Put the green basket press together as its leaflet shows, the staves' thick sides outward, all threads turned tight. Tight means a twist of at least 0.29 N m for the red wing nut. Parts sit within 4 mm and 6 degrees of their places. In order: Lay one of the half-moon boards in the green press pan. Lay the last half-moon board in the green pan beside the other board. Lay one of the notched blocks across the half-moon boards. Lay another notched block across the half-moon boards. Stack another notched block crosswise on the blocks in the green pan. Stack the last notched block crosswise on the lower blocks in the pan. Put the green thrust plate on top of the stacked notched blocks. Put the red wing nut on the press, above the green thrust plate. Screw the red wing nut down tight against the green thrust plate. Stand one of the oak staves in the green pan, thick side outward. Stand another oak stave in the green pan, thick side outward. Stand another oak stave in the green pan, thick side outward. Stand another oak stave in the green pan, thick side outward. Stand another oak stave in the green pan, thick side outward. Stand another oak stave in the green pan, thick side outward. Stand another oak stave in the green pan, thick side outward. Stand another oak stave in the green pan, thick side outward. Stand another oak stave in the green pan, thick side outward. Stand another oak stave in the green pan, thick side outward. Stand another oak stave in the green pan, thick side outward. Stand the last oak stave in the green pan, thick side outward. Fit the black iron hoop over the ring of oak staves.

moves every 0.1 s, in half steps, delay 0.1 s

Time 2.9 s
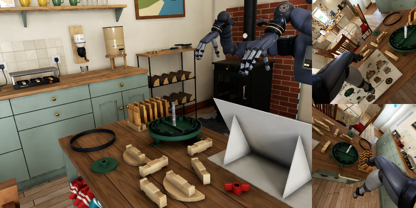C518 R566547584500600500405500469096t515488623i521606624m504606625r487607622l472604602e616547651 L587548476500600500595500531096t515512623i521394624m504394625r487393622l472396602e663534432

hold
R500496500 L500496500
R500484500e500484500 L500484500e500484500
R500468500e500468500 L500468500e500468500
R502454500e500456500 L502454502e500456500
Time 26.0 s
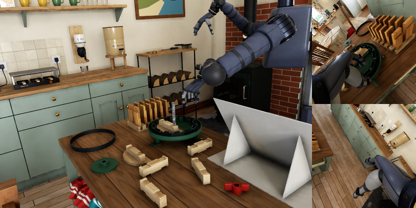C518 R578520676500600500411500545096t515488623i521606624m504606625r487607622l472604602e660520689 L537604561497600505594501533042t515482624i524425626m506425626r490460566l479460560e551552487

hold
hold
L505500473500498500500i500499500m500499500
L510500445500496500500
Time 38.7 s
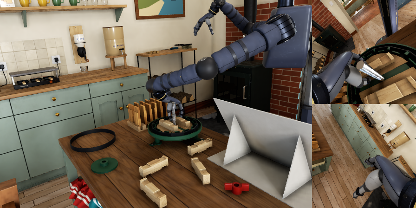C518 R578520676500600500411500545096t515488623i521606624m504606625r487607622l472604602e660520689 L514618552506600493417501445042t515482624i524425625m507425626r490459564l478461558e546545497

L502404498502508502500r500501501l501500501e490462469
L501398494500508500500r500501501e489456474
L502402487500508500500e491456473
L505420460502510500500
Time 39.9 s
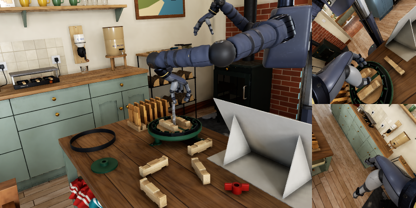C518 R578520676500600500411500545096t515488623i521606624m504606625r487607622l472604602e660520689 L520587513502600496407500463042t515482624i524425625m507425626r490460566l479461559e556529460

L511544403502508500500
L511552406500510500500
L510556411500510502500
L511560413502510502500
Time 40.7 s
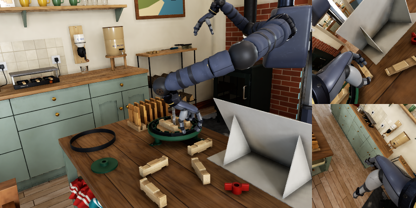C518 R578520676500600500411500545096t515488623i521606624m504606625r487607622l472604602e660520689 L525610474501600499403501476042t515482624i524425625m507425626r490460566l479461559e566531448

L509560425502508502500
L507552448
L503540473
L500522490498502500500
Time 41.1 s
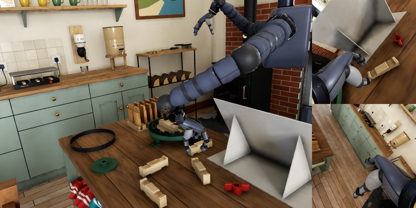C518 R578520676500600500411500545096t515488623i521606624m504606625r487607622l472604602e660520689 L527622460500600501402500480042t515482624i524425625m507425626r490460566l479461559e567534449

L500510498
hold
hold
hold
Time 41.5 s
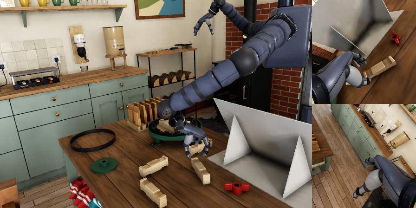C518 R578520676500600500411500545096t515488623i521606624m504606625r487607622l472604602e660520689 L527624459500600500402500481042t515482624i524425625m507425626r490460566l479461559e566535449

L502520500e492504510
L500540502
L500548502
L500542500
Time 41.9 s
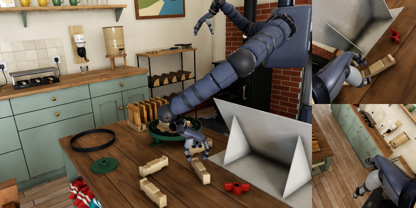C518 R578520676500600500411500545096t515488623i521606624m504606625r487607622l472604602e660520689 L527631459500600500402500481042t515482624i524425625m507425626r490460566l479461559e564538452

L500524500
L500508500500500502500
hold
hold
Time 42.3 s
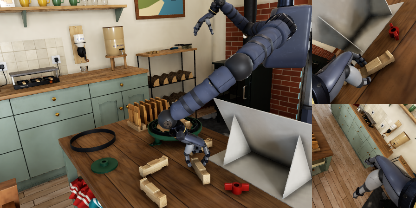C518 R578520676500600500411500545096t515488623i521606624m504606625r487607622l472604602e660520689 L527634459500600500402500481042t515482624i524425625m507425626r490460566l479461559e564540454

L500500500t500496500i500503500m500505500
L500504500t500488500i500511500m500513500
Lt500488500i500511500
Lt500489500i500511500
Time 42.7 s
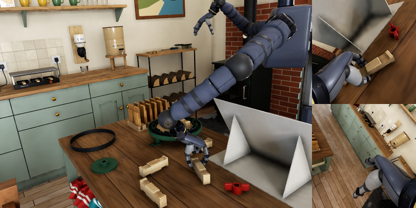C518 R578520676500600500411500545096t515488623i521606624m504606625r487607622l472604602e660520689 L527635459500600500402500481024t515473625i524434625m507435626r490460566l479461559e564541454

Lt500502500i500505500m500501499
Lt500495498i499502499m500505498
L500496500t501483494i499506497m499509496r500500498l500500498
L500478502t503472490i498509496m499512495r500500497
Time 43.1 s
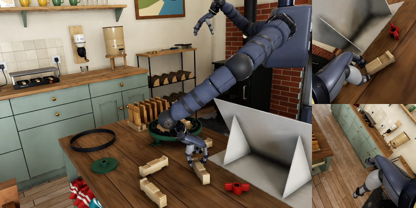C518 R578520676500600500411500545096t515488623i521606624m504606625r487607622l472604602e660520689 L527634459500600500402500481022t515473624i524436625m507436625r490460565l479461559e564540454

L499458504500496500500t503472490i498511496m499513494l501500497
L493454519500486500500t502474491r500500497
L488458537500476500500i499512496r500500497l501499498
L485462550500468498500l500500498
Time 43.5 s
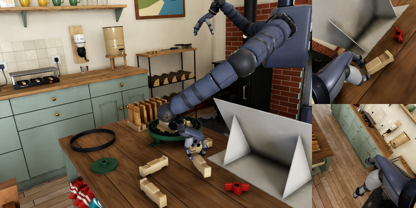C518 R578520676500600500411500545096t515488623i521606624m504606625r487607622l472604602e660520689 L526626463499600500404499472020t515472624i523436625m506437625r490460561l479460556e565536451

L481464554500464498500m499513495r500500497l500500498
L480466557500462500500
L482464556500460500500r500499497l500499498
L484464556500462500500
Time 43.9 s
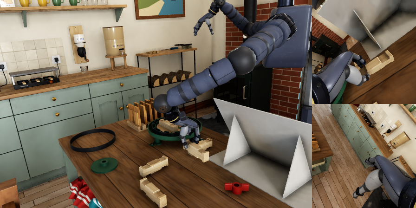C518 R578520676500600500411500545096t515488623i521606624m504606625r487607622l472604602e660520689 L521618475500600499416500446020t515472624i524436625m506437625r490460559l479460553e565534450

L482464556500462500500
L481464554500462500500m500513495r500499499l500499498
L481464554500462500500
L482464556500462500500
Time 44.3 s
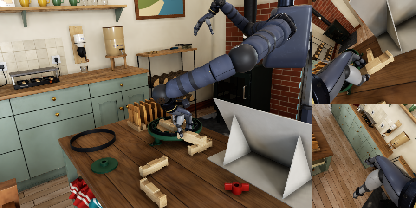C518 R578520676500600500411500545096t515488623i521606624m504606625r487607622l472604602e660520689 L517610487501600499434499425020t515472624i524436625m506437625r490459557l478459551e566532449

L482464556500462498500r499499499e501482496
L482462556500462498500
L482462556502462500500
L481464554502462500500
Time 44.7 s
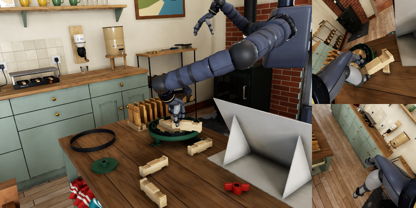C518 R578520676500600500411500545096t515488623i521606624m504606625r487607622l472604602e660520689 L513603499502600499458500409020t515472624i524436625m506437625r490458556l478459551e565529448

L481464554500462500500
L482464556500462500500
L482464556500462500500
L484464556500462500500
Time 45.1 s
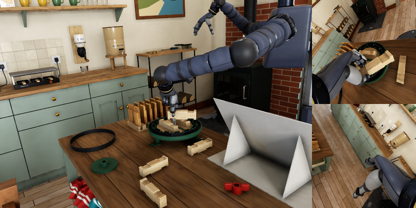C518 R578520676500600500411500545096t515488623i521606624m504606625r487607622l472604602e660520689 L509595511502600499485500401020t515472624i524436625m506437625r489458556l478459551e565528448

L484464556500462500500
L481462554502462500500
L481464554502462500500
L482464556500462500500
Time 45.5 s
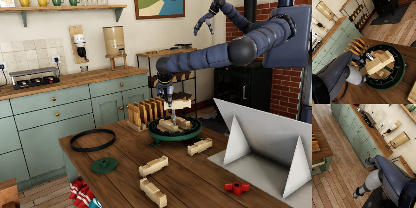C518 R578520676500600500411500545096t515488623i521606624m504606625r487607622l472604602e660520689 L505587523503600500513500401020t515472624i524436625m506437625r489458556l478459551e564526449

L482466556500462498500
L482470556502462498500
L483476554502462500500e481490520
L485492550500464500500
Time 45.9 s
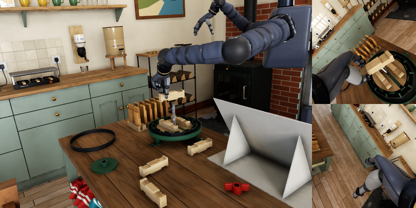C518 R578520676500600500411500545096t515488623i521606624m504606625r487607622l472604602e660520689 L500581535503600502540500409020t515472624i524436625m506437625r489458556l478459551e560525453

L487512543500470500500
L491544528500480500500t501475491r500499499
L494572513500490500500
L499592504500496500500
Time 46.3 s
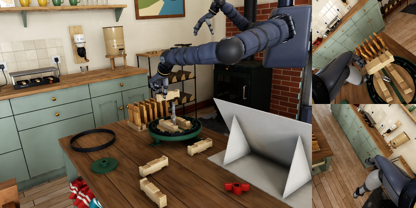C518 R578520676500600500411500545096t515488623i521606624m504606625r487607622l472604602e660520689 L498590541503600502554499416020t515472624i524436625m506436625r490457556l478459551e557528458

L500596500
L502580500
L502556500
L500528500
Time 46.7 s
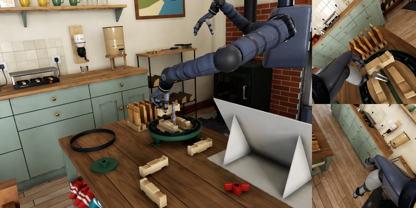C518 R578520676500600500411500545096t515488623i521606624m504606625r487607622l472604602e660520689 L498607541503600502555500416020t515471624i524436625m506436625r490457556l478459551e556535461

L500510500
hold
hold
hold
L500506500504502501500
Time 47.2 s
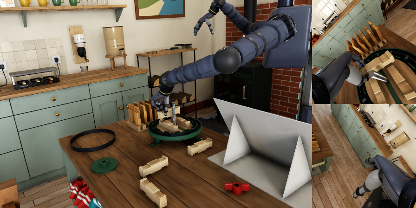C518 R578520676500600500411500545096t515488623i521606624m504606625r487607622l472604602e660520689 L498608541503600502555500416020t515471624i524436625m506436625r490457556l478459551e556535461

L500512500
L502516500504502501500
L502514502503502504500
L502514502499502504500
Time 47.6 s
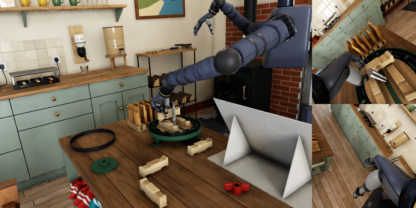C518 R578520676500600500411500545096t515488623i521606624m504606625r487607622l472604602e660520689 L498611542502600505553503416020t515471624i524436625m506436625r490457556l478459551e557537461

L502512502497502505500e496494503
L502510502497500505500e496496503
L500508502497500507500
L502510502497500507500
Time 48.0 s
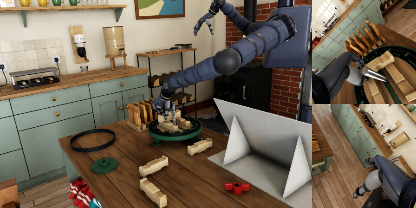C518 R578520676500600500411500545096t515488623i521606624m504606625r487607622l472604602e660520689 L498613542498600502553503415020t515471624i524436625m506436625r490457556l478459551e556537462

L502508500
L502506500498500502500
hold
hold
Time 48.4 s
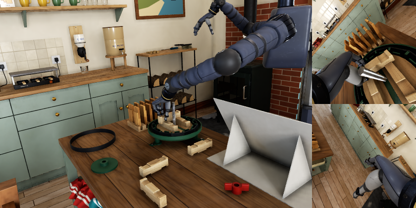C518 R578520676500600500411500545096t515488623i521606624m504606625r487607622l472604602e660520689 L498615542495600501553503415020t515471624i524436625m506436626r490457556l478459551e556537462

hold
Lt500487496i499506498m500507497
L500500500t499500500i500501500m500501500
L500498500t500501500i500498500m500499500
Lt500502500i500497500m500497500
L500498498t500503500i500496500m500496500
Lt500507500i500492501m500491500r500501502l500501501
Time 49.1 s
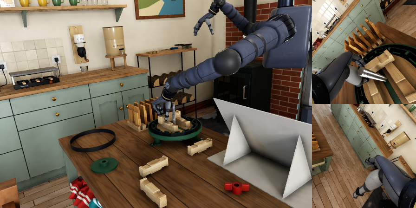C518 R578520676500600500411500545096t515488623i521606624m504606625r487607622l472604602e660520689 L498614542495600501553503415027t515475624i524433625m506433626r490457556l478459551e556537462

L500498500i500494500r501503503l501502505
Li500496500m500495499r500502506l500501504
Lr500501504l500501503
L500496500t501502500i500498500m500499499l501501504
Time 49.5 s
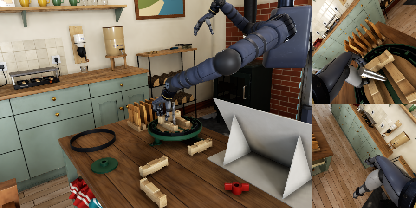C518 R578520676500600500411500545096t515488623i521606624m504606625r487607622l472604602e660520689 L498614542495600501553503415039t514480624i524427625m506426625r490460561l478460555e556537461

L500480500m500499500r500500502l501501504
L499462492500496500500r500500502l501500504
L498458466500488500500r500500502l500500502
L494464436500478500500r500500502
